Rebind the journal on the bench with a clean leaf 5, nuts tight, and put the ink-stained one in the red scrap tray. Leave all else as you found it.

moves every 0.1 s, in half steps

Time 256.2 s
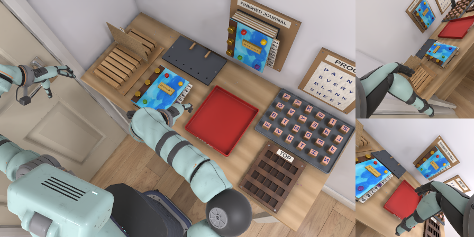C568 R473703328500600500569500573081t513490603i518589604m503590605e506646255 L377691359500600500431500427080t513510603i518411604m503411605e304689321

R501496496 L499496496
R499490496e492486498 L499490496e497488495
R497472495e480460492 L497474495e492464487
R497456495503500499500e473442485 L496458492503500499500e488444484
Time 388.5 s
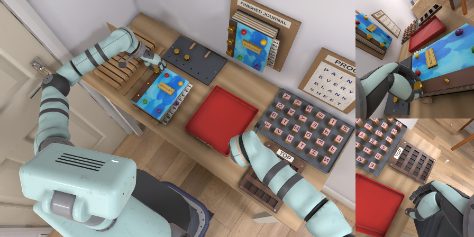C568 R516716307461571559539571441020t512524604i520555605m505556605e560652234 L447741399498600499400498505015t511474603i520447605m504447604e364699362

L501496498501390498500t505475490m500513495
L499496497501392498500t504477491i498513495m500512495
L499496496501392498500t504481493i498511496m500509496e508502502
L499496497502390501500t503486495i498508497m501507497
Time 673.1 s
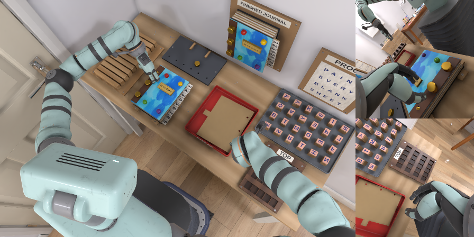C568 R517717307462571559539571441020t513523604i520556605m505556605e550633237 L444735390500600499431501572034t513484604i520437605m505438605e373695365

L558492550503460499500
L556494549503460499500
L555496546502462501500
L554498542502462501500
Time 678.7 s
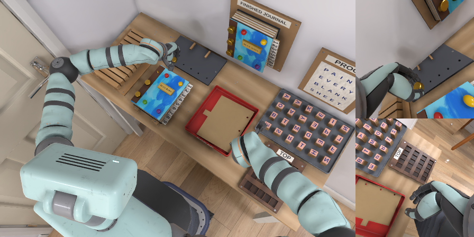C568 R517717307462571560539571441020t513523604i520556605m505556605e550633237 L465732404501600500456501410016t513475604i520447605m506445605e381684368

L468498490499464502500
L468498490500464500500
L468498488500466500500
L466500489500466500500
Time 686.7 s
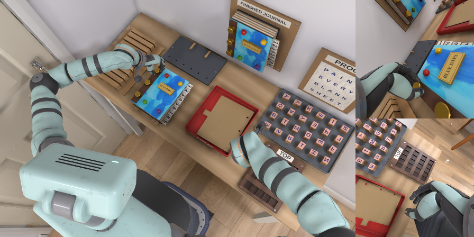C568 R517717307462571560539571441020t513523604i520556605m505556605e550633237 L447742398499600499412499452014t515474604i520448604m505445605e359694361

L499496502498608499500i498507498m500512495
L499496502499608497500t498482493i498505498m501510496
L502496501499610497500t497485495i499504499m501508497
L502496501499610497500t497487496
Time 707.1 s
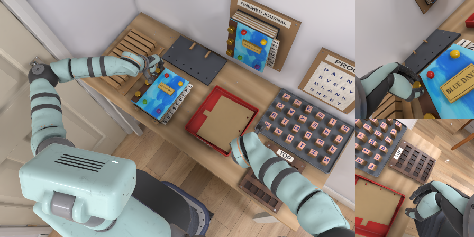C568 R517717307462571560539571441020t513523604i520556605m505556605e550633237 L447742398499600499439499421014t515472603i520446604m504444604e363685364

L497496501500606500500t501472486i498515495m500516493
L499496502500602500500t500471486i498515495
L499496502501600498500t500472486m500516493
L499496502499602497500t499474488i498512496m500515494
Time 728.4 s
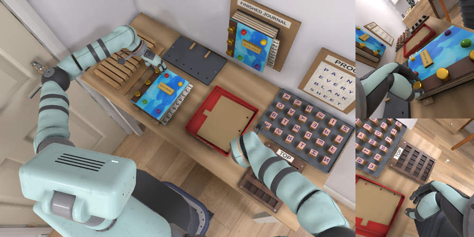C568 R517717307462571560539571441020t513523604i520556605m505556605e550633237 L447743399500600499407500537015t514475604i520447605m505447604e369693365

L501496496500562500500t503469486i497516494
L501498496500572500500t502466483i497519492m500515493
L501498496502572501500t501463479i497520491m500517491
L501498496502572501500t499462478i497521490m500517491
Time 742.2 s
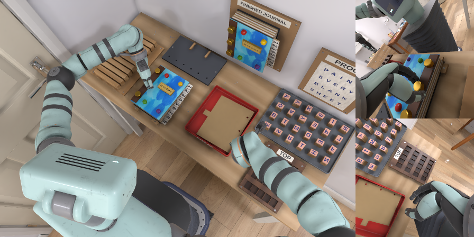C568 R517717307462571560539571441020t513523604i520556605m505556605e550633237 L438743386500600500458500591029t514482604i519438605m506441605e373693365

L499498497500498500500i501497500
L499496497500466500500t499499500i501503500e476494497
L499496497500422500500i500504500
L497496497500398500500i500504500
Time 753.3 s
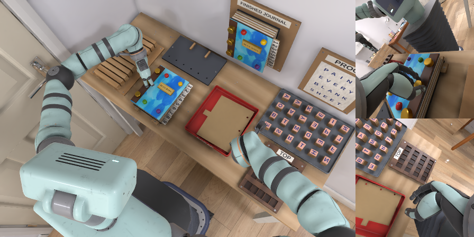C568 R517717307462571560539571441020t513523604i520556605m505556605e550633237 L438743387501600500458500591011t521472603i522446605m503449604e373693366

Lt501500500i500500501m500499500
Lt500501500i500499500
Lt500501499i500498500m499497500
Lt499501500i500497500
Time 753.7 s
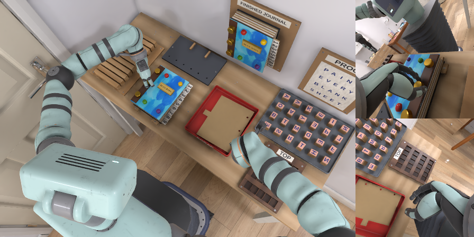C568 R517717307462571560539571441020t513523604i520556605m505556605e550633237 L438743386500600500458500591016t523475603i522446605m502447604e373692366

Lt497506500i500492500m500493500
Lt493510501i499488500m502491501
Lt492509501i498488500
L499498497t494505501i498491500m502496501
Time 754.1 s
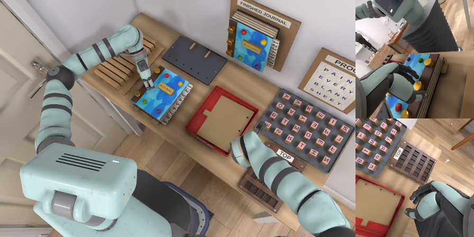C568 R517717307462571560539571441020t513523604i520556605m505556605e550633237 L438743386500600500458500591034t516484604i521434605m504439605e373693366

L499492497t496501500i499500500m502498500
L499476497i500503500
L496456499500498500500t499502500i500501501m501496500
L485440508500490500500t499503500m500497500
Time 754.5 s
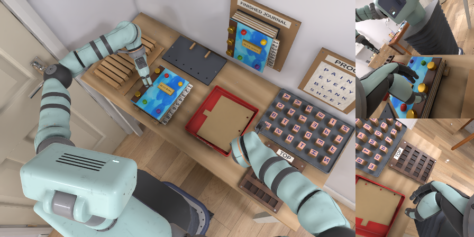C568 R517717307462571560539571441020t513523604i520556605m505556605e550633237 L437736387500600500457500590037t513485605i520435605m505436605e372690366

L474430515500480500500i500499500
L471428520499478502500
L471428520500478500500e478454497
L471428520500478500500e475458492
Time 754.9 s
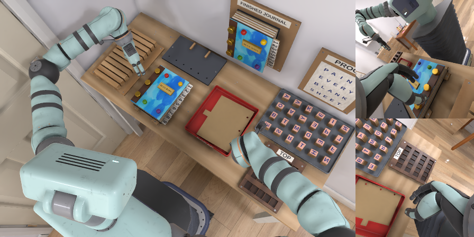C568 R517717307462571560539571441020t513523604i520556605m505556605e550633237 L431721392500600500442500582040t513487604i520434605m505435605e366681365

L474434517500480500500e485482495
L484460510500488500500e494498498
L496486501e502504501
L501496498
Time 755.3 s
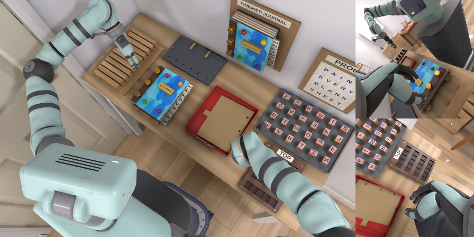C568 R517717307462571560539571441020t513523604i520556605m505556605e550633237 L428714394500600500436500577040t513487604i520434605m505435605e363678364

hold
hold
hold
hold
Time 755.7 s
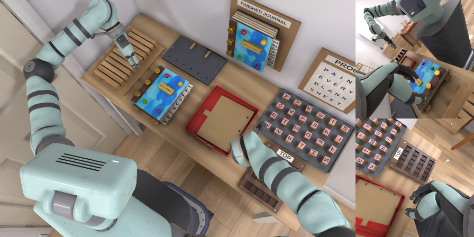C568 R517717307462571560539571441020t513523604i520556605m505556605e550633237 L428714394500600500436500577040t513487604i520434605m505435605e363678364

hold
hold
hold
hold
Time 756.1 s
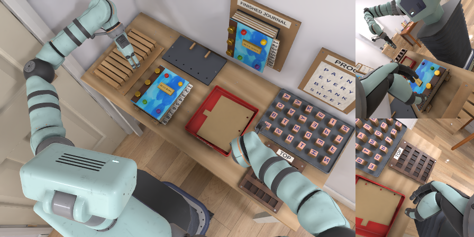C568 R517717307462571560539571441020t513523604i520556605m505556605e550633237 L428714394500600500436500577040t513487604i520434605m505435605e363678364

done
